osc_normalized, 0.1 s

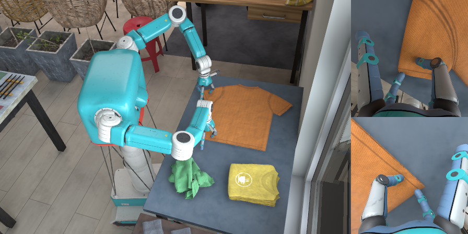R 444 -72 14, 0 0 -100, -96 28 0, 36, tips 0 -25 123, 97 0 108, 0 24 123, -97 0 108. L 443 254 14, 0 -1 -100, 96 -29 0, 35, tips 0 25 123, 92 0 112, 0 -24 123, -92 0 112. Base. Camera 483 -1149 1369, -11 66 -74, 99 4 -12

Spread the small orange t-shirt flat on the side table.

[0.004, 0.000, -0.019, 0.000, 0.000, 0.000, 0.42, 0.000, 0.000, 0.000, 0.000, 0.000, 0.000, 0.000, 0.000, 0.000, 0.000, 0.000, 0.000, 0.000, 0.000, 0.000, 0.000, 0.000, 0.000, 0.42, 0.000, 0.000, 0.000, 0.000, 0.000, 0.000, 0.000, 0.000, 0.000, 0.000, 0.000, 0.000, 0.000, 0.000, 0.000]
